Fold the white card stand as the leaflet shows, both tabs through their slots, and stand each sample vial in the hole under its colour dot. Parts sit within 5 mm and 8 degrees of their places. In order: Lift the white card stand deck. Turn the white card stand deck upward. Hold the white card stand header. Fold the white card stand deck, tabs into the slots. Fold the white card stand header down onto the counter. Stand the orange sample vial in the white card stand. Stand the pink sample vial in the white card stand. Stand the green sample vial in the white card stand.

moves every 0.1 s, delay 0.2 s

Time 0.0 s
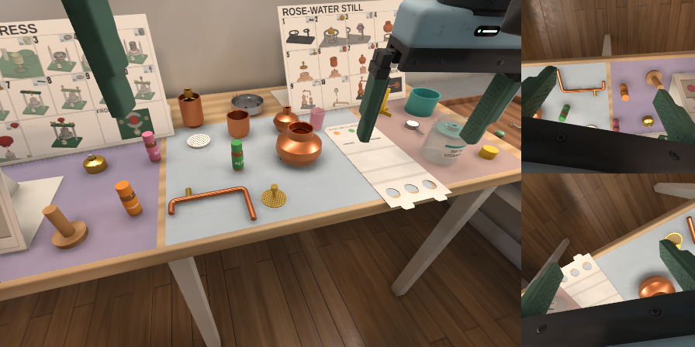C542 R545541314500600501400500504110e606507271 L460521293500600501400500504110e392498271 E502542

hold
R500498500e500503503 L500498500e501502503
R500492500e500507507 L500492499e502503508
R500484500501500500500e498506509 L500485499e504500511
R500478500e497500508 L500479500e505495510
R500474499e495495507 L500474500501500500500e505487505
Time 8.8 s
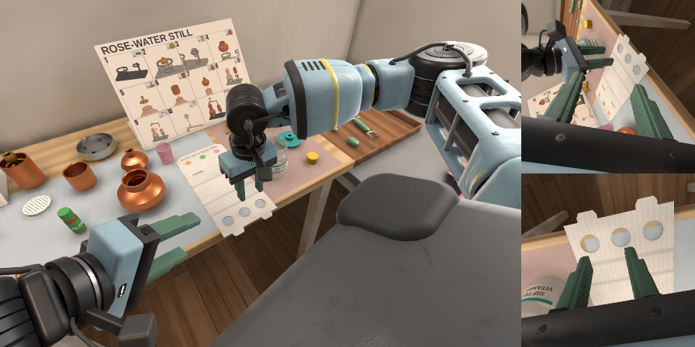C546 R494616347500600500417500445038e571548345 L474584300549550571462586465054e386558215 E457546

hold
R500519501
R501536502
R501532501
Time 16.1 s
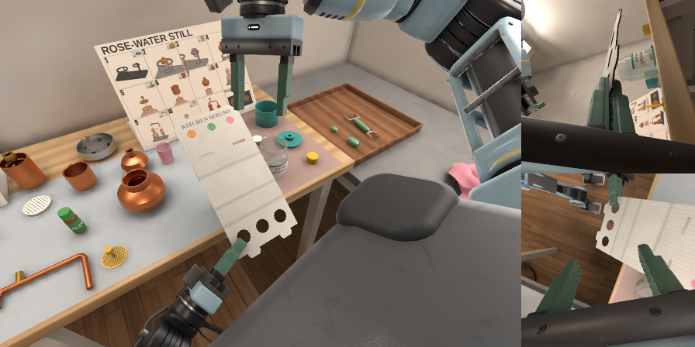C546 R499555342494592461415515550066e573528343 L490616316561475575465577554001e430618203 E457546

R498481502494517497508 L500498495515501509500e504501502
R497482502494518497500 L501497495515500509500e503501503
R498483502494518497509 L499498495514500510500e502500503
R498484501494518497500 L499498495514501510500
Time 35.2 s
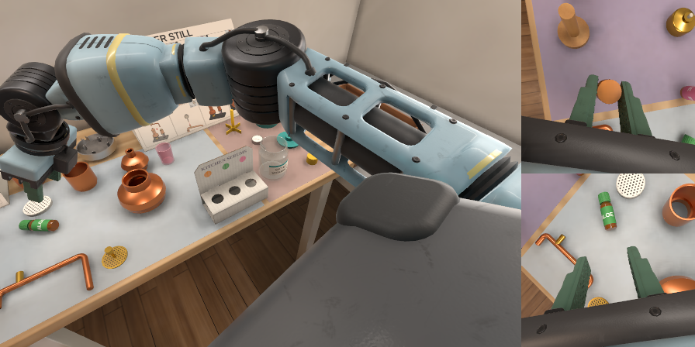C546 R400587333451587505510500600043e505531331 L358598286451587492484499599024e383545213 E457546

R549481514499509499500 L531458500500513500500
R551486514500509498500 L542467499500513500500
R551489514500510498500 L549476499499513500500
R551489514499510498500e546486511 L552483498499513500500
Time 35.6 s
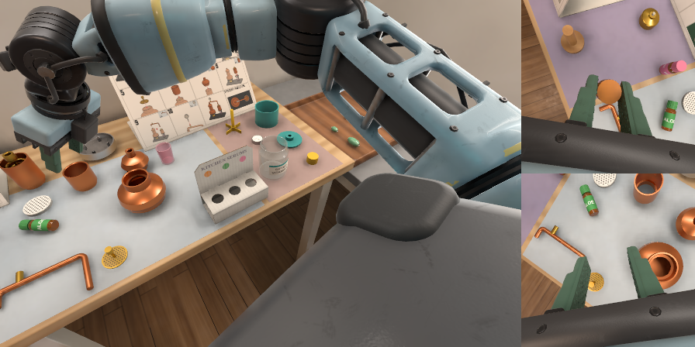C546 R418575338453588511524501597043e523522339 L368578286450586503504499600024e382536208 E457546

R552489514499509498500e547487508 L554486499500513499500e504483503
R552489514499509498500 L555486499500513499500e506477506
R552489514500510498500 L555485499500513499500e508473509
R552489514500510498500 L555486499500513499500
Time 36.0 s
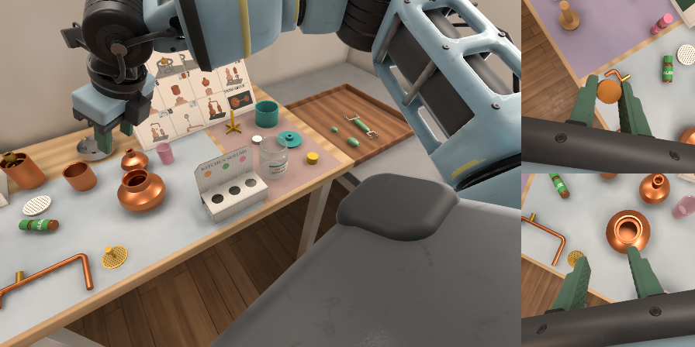C546 R443570344457589518540501592043e544517342 L394569285451586514526499596024e384529210 E457546

R551490514499509499500 L555486498500513499500e512478513
R551490514499509498500 L554487498499514499500e515472513
R552489514499510498500 L553485499500513500500e518471515
R551488514500510498500 L551485499500512500500e517477516
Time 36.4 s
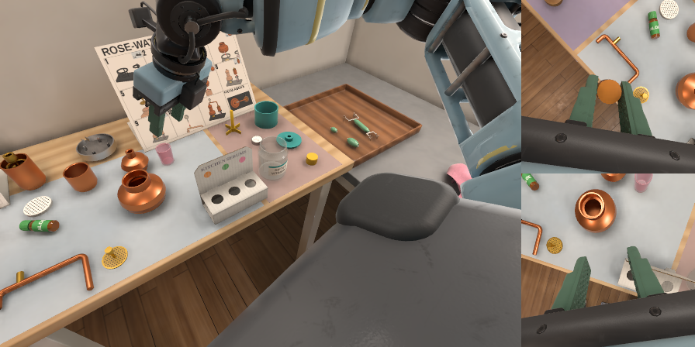C546 R463565349461589522551501586043e564517342 L415564283455586522543499590024e389518215 E457546

R550490513500509498500 L542490498500510499500e514488515
R546490513500509499500e537516493 L530493499500508499500e511492511
R537491511499507499500e530516494 L516496500
R528494508499505498500e520510495
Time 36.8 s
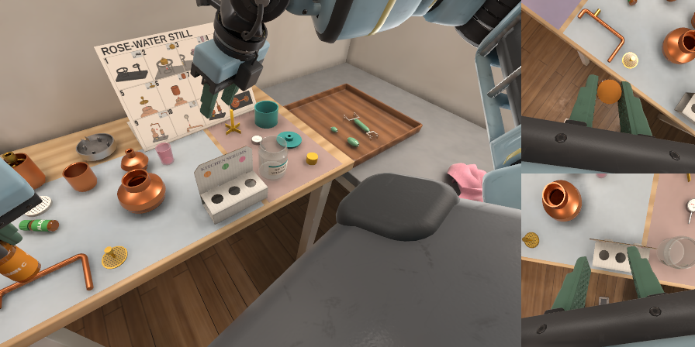C546 R485560355466590527563500578043e582521339 L434559282459586529557499582024e395511221 E457546

R515497504500503499500
L499500500
hold
hold
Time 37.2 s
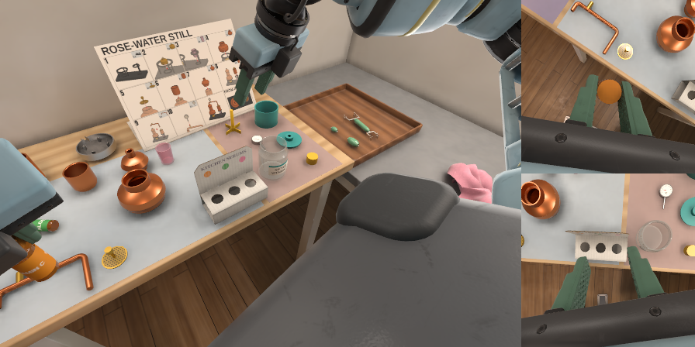C546 R495558357469590529568500573043e588524337 L437558283460587530559499581024e396510222 E457546

B500500499
B504497491
B510490476
B517483459
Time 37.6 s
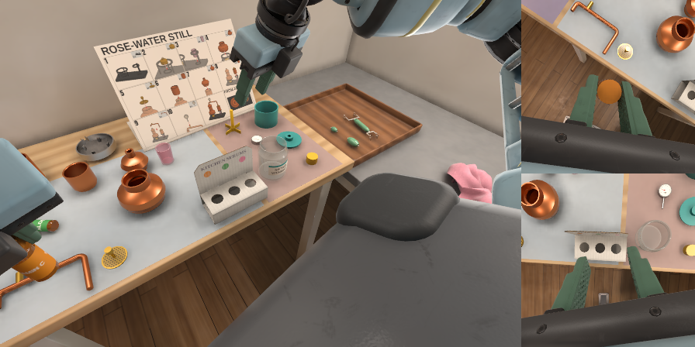C546 R495558357469591529568500573043e588524338 L437558283460587530559499581024e396511222 E457546

B523477446
B527474437
B527473434
B526474436
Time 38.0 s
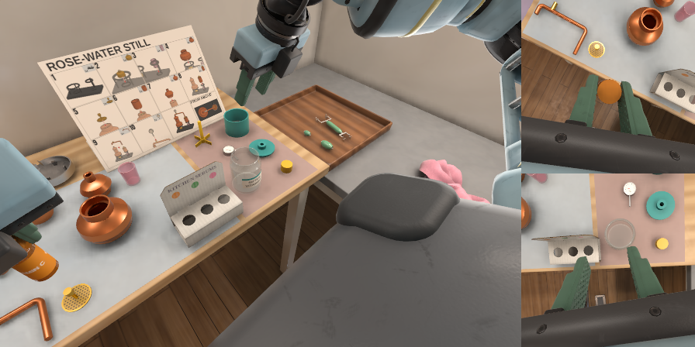C546 R495558357469591529568500573043e588524337 L437558283460587530559499581024e396510222 E457546

R501499499 B523476443
B519481454
B512488469
B505495487
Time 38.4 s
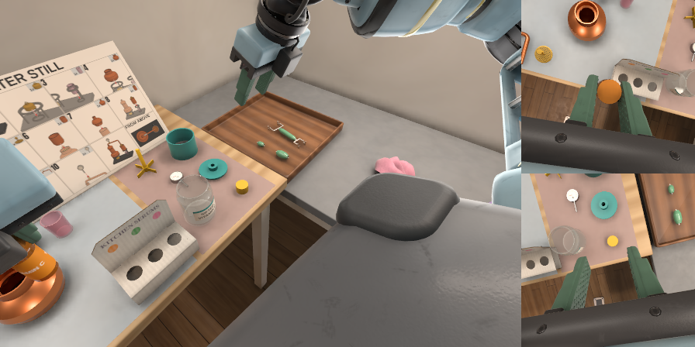C546 R495559357469591528568500573043e588524337 L437558282460587530559500581024e396510221 E457546

hold
hold
hold
hold
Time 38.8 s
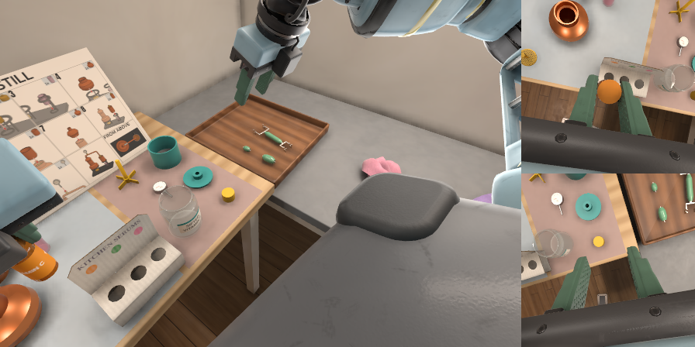C546 R495558357469591529568500573043e588524338 L437558283460587530559499581024e396510222 E457546

hold
hold
hold
L499517507
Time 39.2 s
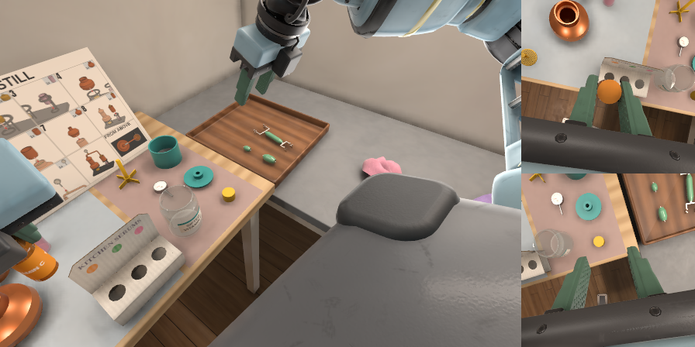C546 R495558357469591529568500573043e588524337 L437558283460587530559499581024e396510222 E457546

L499534513
L498545515
L498548515
L499550511500501500500
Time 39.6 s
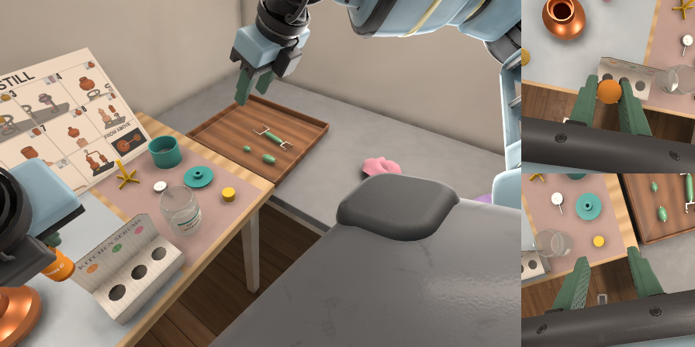C546 R495558357469591529568500573043e588524337 L436570287460587530559500581024e396517226 E457546

L500549508e501524511
L500542505
L500532502
L500518500
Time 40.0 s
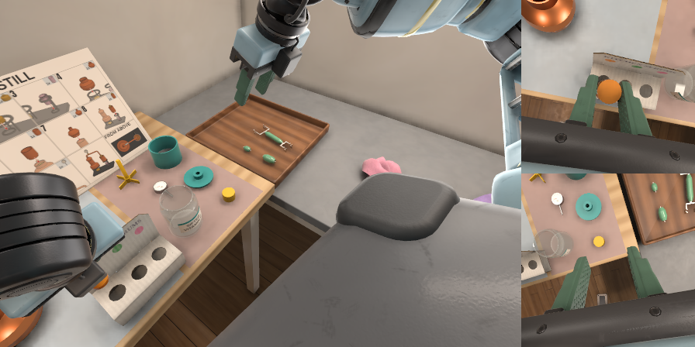C546 R495559358469591529568500573043e588524337 L436591291460587530560500580024e396529231 E457546

L500506500
hold
hold
L495508504
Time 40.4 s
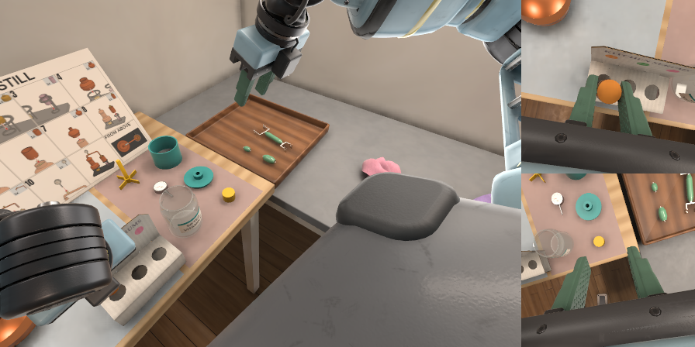C546 R495559358469591529568500573043e588524337 L436596292460587530560500580024e396532232 E457546

L491517507500501500500
L493520505
L498517502500500500500
L501514500
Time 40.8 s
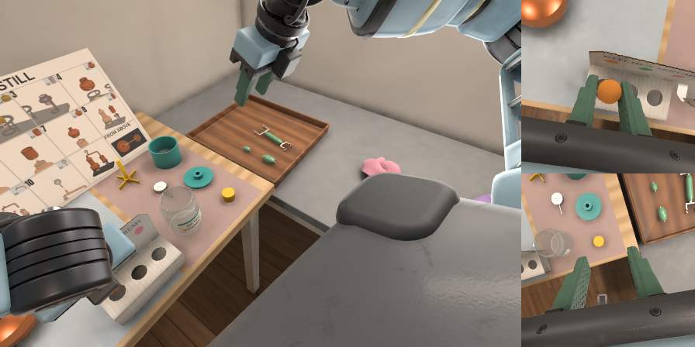C546 R495559358469591529568500573043e588524337 L433602294460587530560500580024e396535232 E457546

L501513500
L500515500
L500518500
L500518500
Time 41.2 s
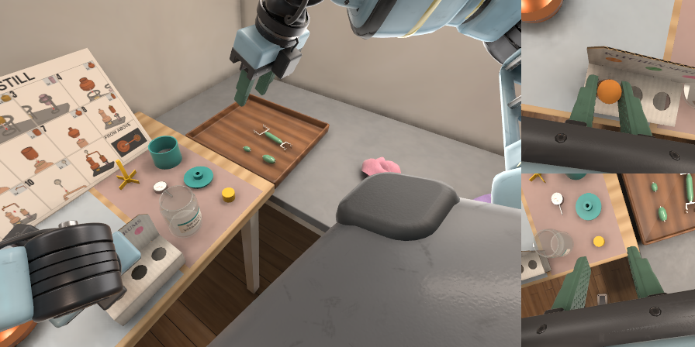C546 R495559358469591529568500573043e588524337 L433608294460587530560500580024e396539233 E457546

L501516500
L501512500
L500507500
L500504500
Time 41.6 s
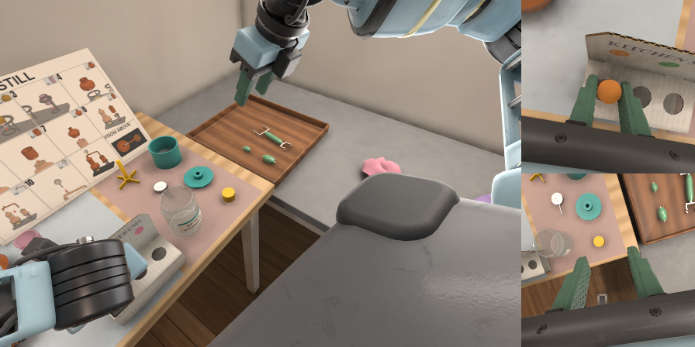C546 R495559358469591529568500573043e588524337 L433615294460587530560500580024e396544234 E457546

hold
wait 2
E507500
E528500
E560500
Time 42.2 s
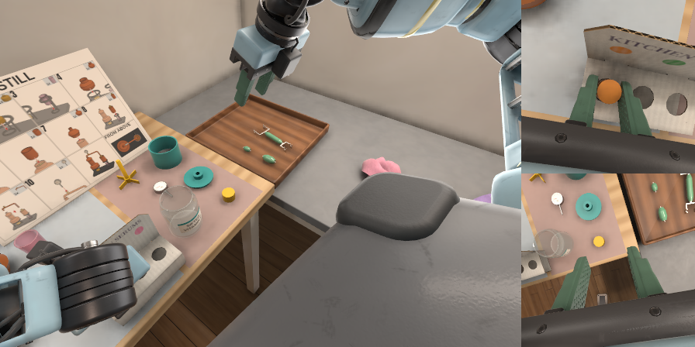C546 R495559358469591529568500573043e588524337 L434616294460587530560500580024e397544234 E457546

E593500
E621499
E637499
E641499
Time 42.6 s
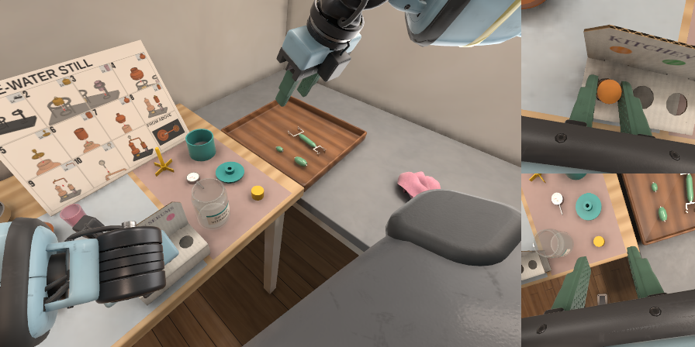C546 R529559354478591536585500553043e613524310 L453616309470587540579500561024e401544261 E473546

E630500
E608500
E575500
hold
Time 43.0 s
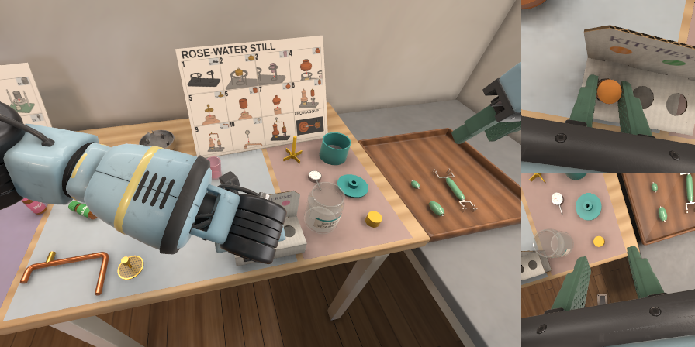C546 R592559316501591542600500496043e638524233 L504616321497587550600500507024e435544310 E507546

hold
hold
hold
hold
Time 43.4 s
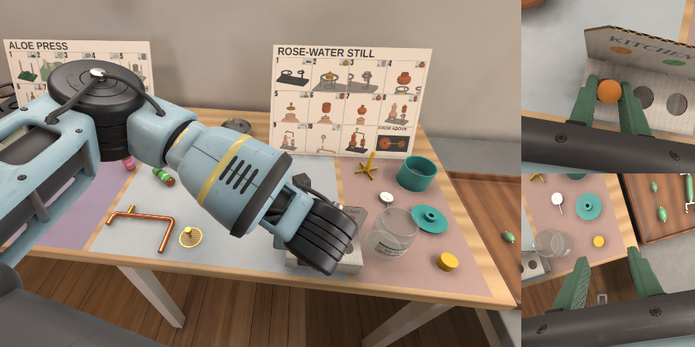C546 R607559296510591541597500477043e636524205 L521616319507587549599500487024e451544321 E518546

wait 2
L499500500500500500510
hold
L500500500
hold
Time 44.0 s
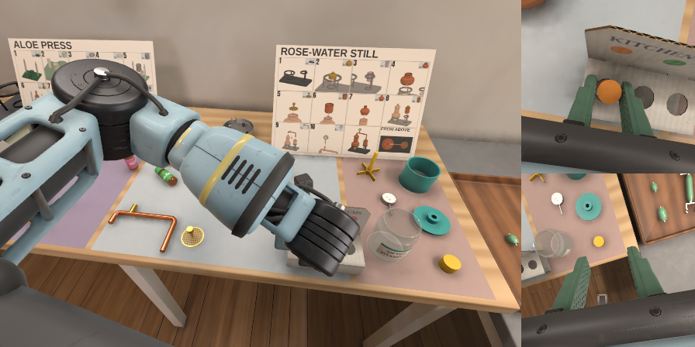C546 R607559296510591541597500477043e635524205 L521616318507587549599500487034e451544321 E518546

L500490500
L499471501e497479500
L496456503
L489451506
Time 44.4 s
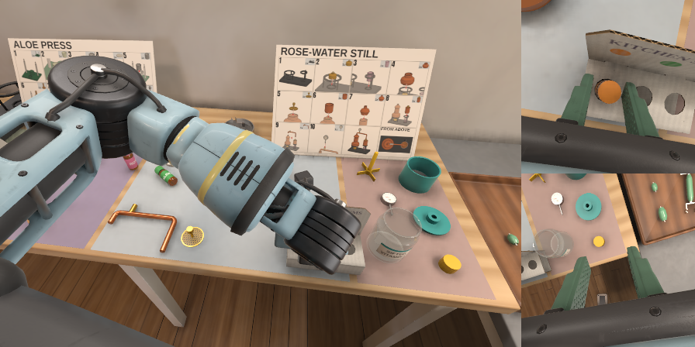C546 R607559296510591541597500477043e635524205 L521610318507587549599500487034e451540321 E518546

L479457512500499500500
L468469519
L459482524500499500500
L455492525500499501500
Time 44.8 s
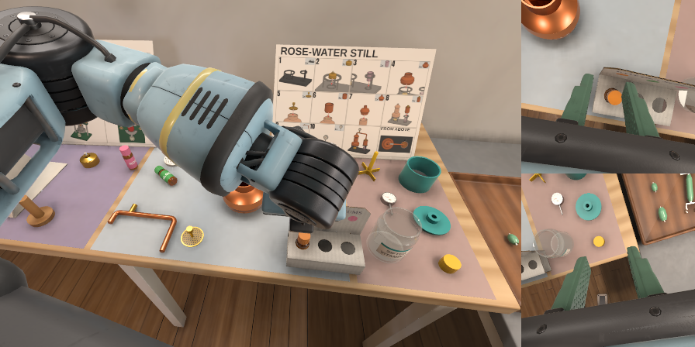C546 R607558296510591541597500477043e635524205 L513592323507587550599499487034e438529322 E518546

L454498525500499501500e449497493
L454500526500498500500
L453500526500498500503
L453501525
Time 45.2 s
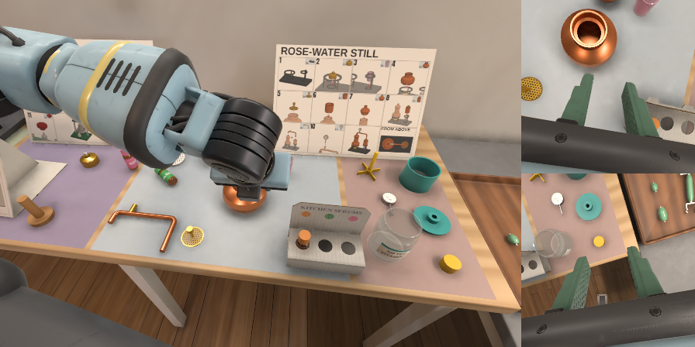C546 R607559296510591541597500477043e635524205 L493590335506587550599500489034e415529319 E518546

L453500526500499500503
L453500526
L454500526500499501500e460505478
L454500526e465504477
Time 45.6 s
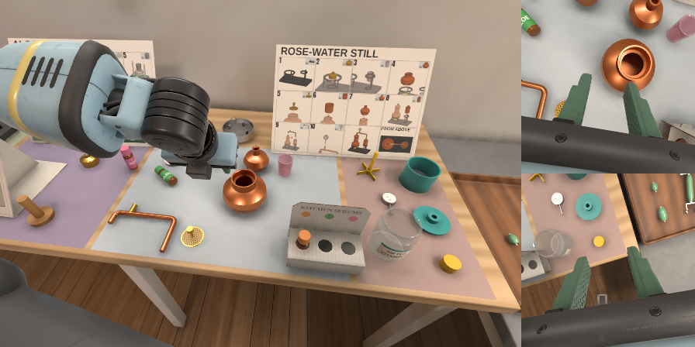C546 R607559296510591541597500477043e635524205 L473590346505587549600499490038e394532311 E518546

L454500526501498500500e468505477
L453501525
L453501525500499500504
L453499526
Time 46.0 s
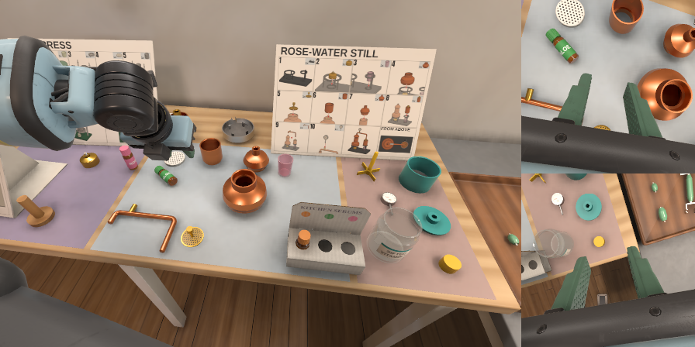C546 R607558296510591541597500477043e635524205 L453590358504587550600500492038e379534301 E518546

L454500526500499501505
L454500525500498501500
L454501525
L453503525500499500500
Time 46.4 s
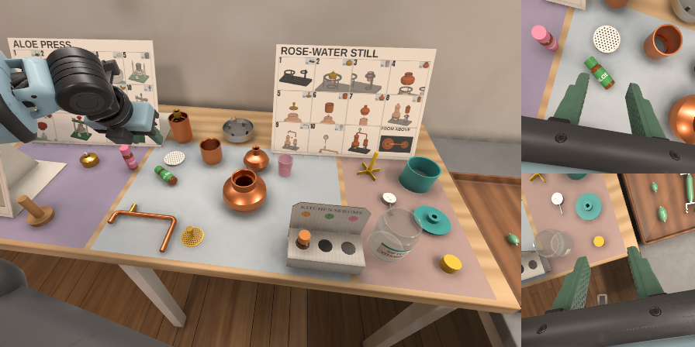C546 R607558296510591541597500477043e635524205 L432590369503587550600500494043e371538293 E518546

L456510524500499500500e493503492
L463520520e497503496
L474526515501499500500e499504499
L485526508
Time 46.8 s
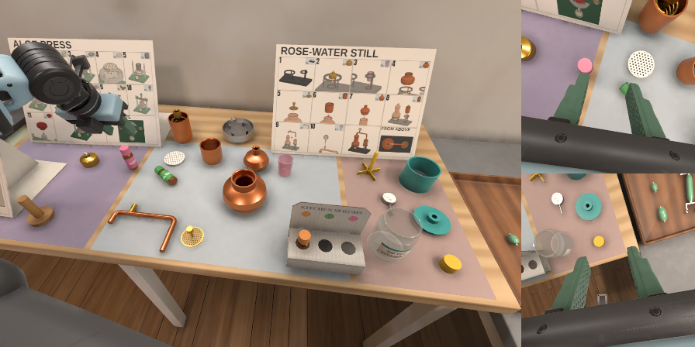C546 R607558296510591541597500477043e636524205 L414595380503587549600500495043e368540290 E518546

L494520503
L499509500
hold
hold
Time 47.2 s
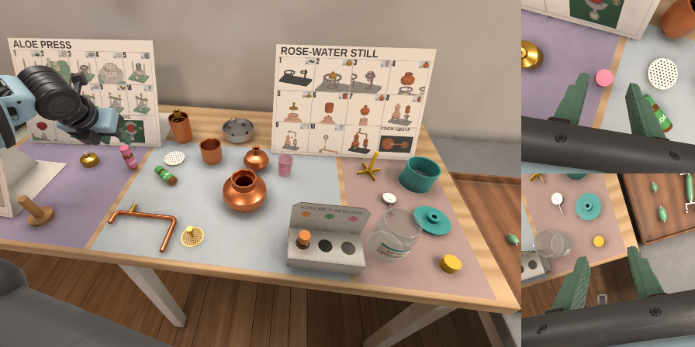C546 R607559296510591541597500477043e635524205 L410603382502587550600500496043e369541290 E518546

L500500500
L499504504500500500495
L498513510
L498519512
L499521508
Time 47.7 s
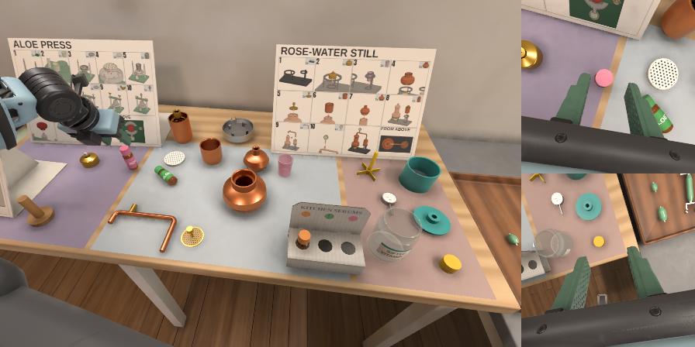C546 R607558296510591541597500477043e635524205 L410604383502586550600500496038e370542292 E518546

L500519504500500500497
L499519501
L499515499
L500507499
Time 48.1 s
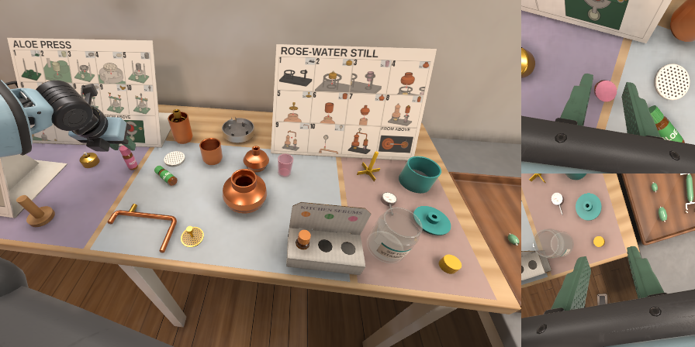C546 R607558296510591541597500477043e635524205 L409613386502587550600500496035e372544294 E518546

L501502500
hold
L500500500500500500465
hold
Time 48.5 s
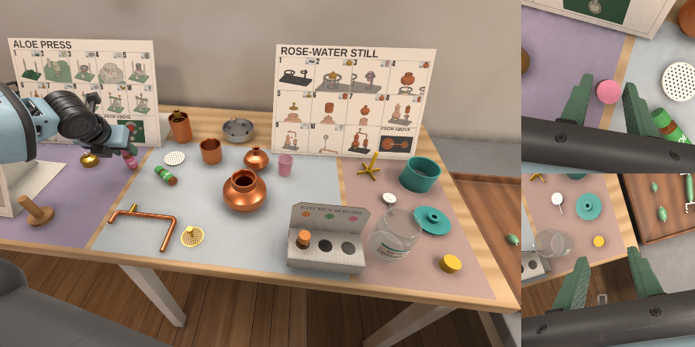C546 R607558296510591541597500477043e635524205 L409616386502587550600500496035e373544295 E518546

hold
hold
hold
hold
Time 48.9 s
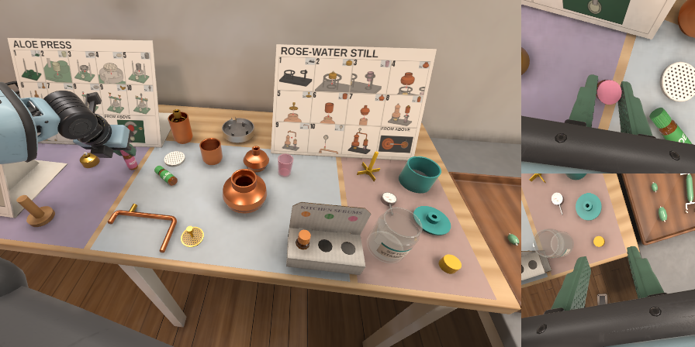C546 R607558296510591541597500477043e635524205 L409616386502587550600500496024e372544295 E518546

L500477500
L500455501
L501445500500501500500
L504447498e496487495
L511450495500502500500e498485498
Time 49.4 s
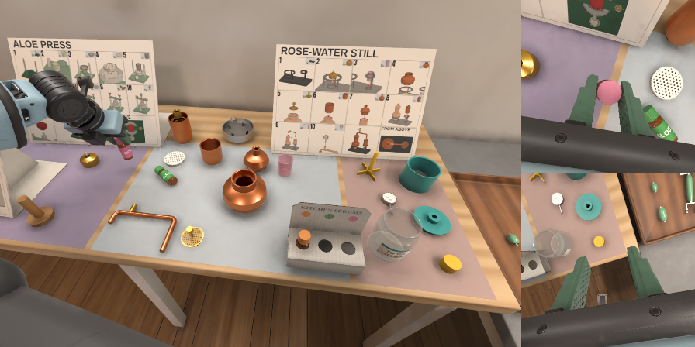C546 R607558296510591541597500477043e635524205 L409601386503586550600500495024e370541292 E518546

L521455490500503500500
L532467484
L541480479499502500500
L546491477499502500500
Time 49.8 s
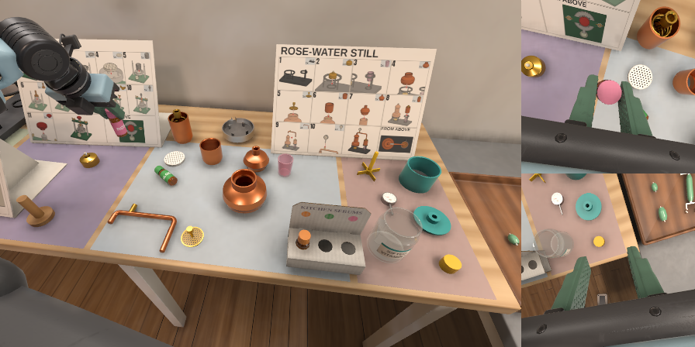C546 R607558296510591541597500477043e635524205 L418582381504586550600500492024e370536291 E518546

L548497476500502500500
L548499475500503500500e512493512
L548500474500503500500e515490514
L549500474500502500500e517489516
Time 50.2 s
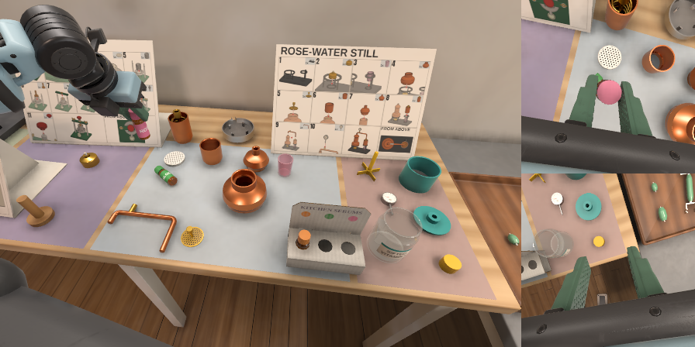C546 R607558296510591541597500477043e635524205 L438579370505587550599500489024e374534296 E518546

L549500475500502500500e522490519
L549500475500503499500e524490519
L548501475499503499500
L548499475500502500500
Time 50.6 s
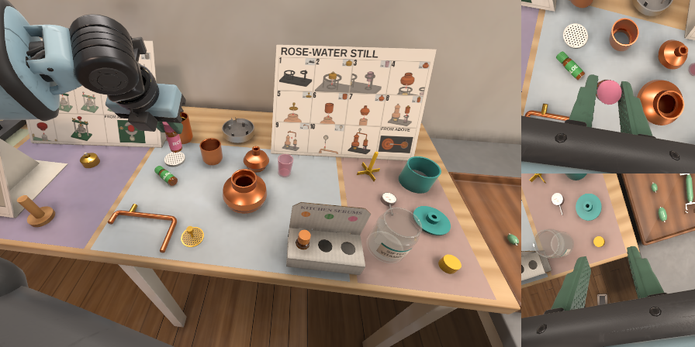C546 R607559296510591541597500477043e635524205 L459579359507586550599500485024e384529303 E518546

L548499474500502500500
L548500475500503500500e538489519
L548500475499503500500e542489518
L548500474500502500500e543489516
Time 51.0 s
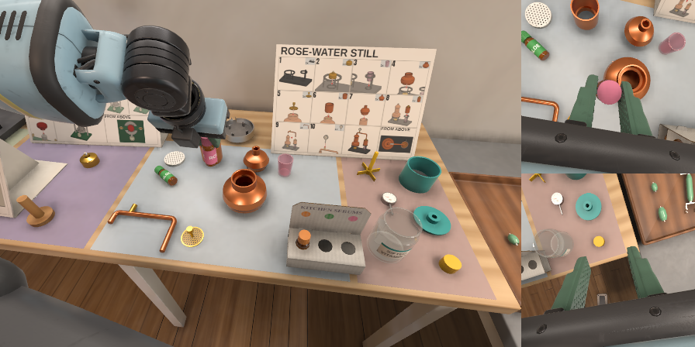C546 R607558296510591541597500477043e635524205 L480579347509586549598500482024e399525312 E518546

L548499474500502499500
L548500474500503500500
L549499475500503500500
L548500475500502499500
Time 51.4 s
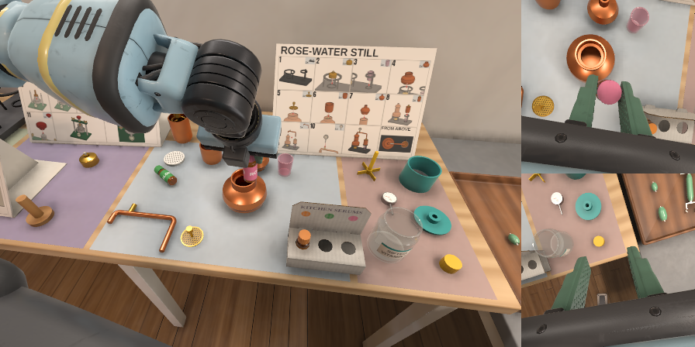C546 R607558296510591541597500477043e635524205 L501579336511587549598500478024e419521318 E518546

L548500475500502499500e550496502
L548500474500503500500e552495498
L548501474500503500500e551497495
L547506475500503500500e550502493
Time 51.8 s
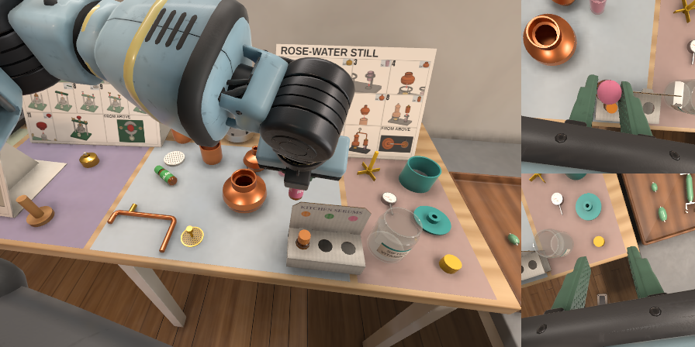C546 R607558296510591541597500477043e635524205 L524579323512587548597500475024e442520319 E518546

L544512476e547508492
L536522481500502499500e538512493
L525530487500502499500
L514528492500502499500
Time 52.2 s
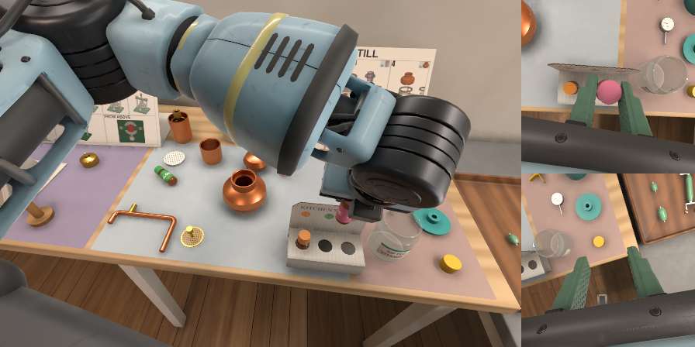C546 R607558296510591541597500477043e635524205 L540585315513587548596501472024e462522316 E518546

L506524496
L502514499500501500500
hold
hold
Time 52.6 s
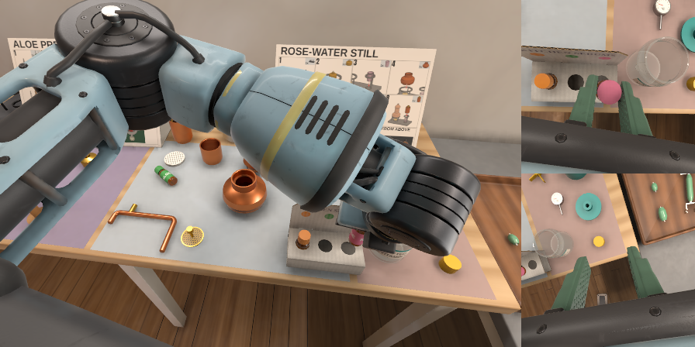C546 R607559296510591541597500477043e635524205 L544595312515587548595500470024e467529315 E518546

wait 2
L500510506
L501520511
L501522508
L500517503
